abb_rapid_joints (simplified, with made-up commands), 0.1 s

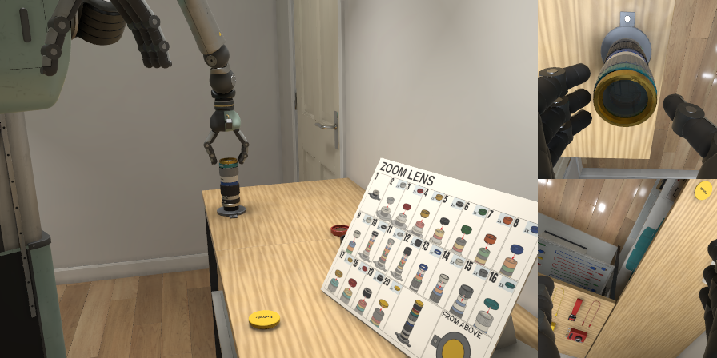R joints 135 -2 -116 81 -71 48 81, 515 45 1348, 0 0 -100, 0 100 0, 126, tips 0 -75 145, 23 74 147, 0 74 147, -23 74 147. L joints 43 130 -133 96 -8 22 119, -131 678 1021, 0 -1 -100, -53 -85 0, 63, tips 0 41 145, 23 -39 146, 0 -40 146, -23 -39 146. Torso joints 921. Base. Camera 1231 -270 1363, -75 61 -24, 64 77 -5
T_ROB_R: MoveAbsJ [134.8,-1.7,-115.7,81.3,-71.0,48.3,80.9], v10, fine, tool0;
T_ROB_R: g_MoveTo 126.1;
T_ROB_R: Set_thumb [0.0,-75.3,145.1];
T_ROB_R: Set_index [23.0,73.6,146.7];
T_ROB_R: Set_middle [0.0,73.6,146.7];
T_ROB_R: Set_ring [-23.0,73.6,146.7];
T_ROB_L: MoveAbsJ [43.2,130.4,-132.6,96.1,-7.8,22.5,118.6], v10, fine, tool0;
T_ROB_L: g_MoveTo 62.9;
T_ROB_L: Set_thumb [0.0,41.0,144.8];
T_ROB_L: Set_index [23.0,-39.2,146.3];
T_ROB_L: Set_middle [0.0,-39.7,146.5];
T_ROB_L: Set_ring [-23.0,-39.5,146.1];
Set_torso [921.2];
Set_base [0.0,0.0,0.0];

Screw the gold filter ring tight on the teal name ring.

T_ROB_L: g_MoveTo 59.6;
T_ROB_L: Set_thumb [0.0,38.0,144.8];
T_ROB_L: Set_index [23.0,-36.2,146.3];
T_ROB_L: Set_middle [0.0,-36.7,146.4];
T_ROB_L: Set_ring [-23.0,-36.5,146.1];
Set_base [0.1,0.0,0.0];
